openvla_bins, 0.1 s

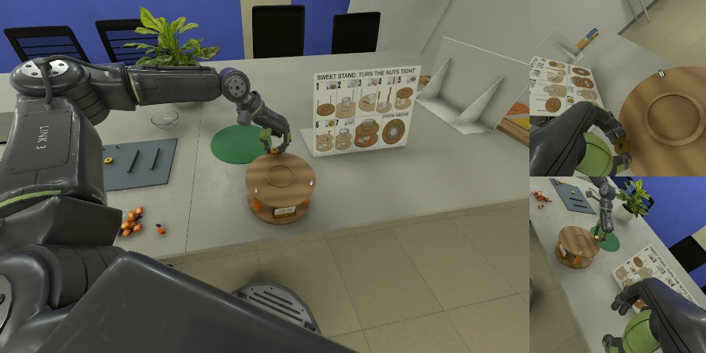R 437 -43 248, 1 66 75, -63 -58 51, 36, tips 15 21 125, 23 72 125, 6 73 125, -10 40 66, -22 39 60. L 31 -86 558, -1 64 77, -99 9 -8, 19, tips 16 -28 125, 23 -63 125, 6 -62 125, -10 -43 56, -22 -42 51. Base. Head 20 50. Camera 509, 0 -64 -77

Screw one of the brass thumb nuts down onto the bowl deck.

128 128 128 128 128 128 96 128 128 128 128 128 128 128 128 128 128 128 128 128 128 128 128 128 128 127 152 156 10 128 128 128 128 128 128 128 128 128 128 128 128 128 128 128 128 128 128 128 128
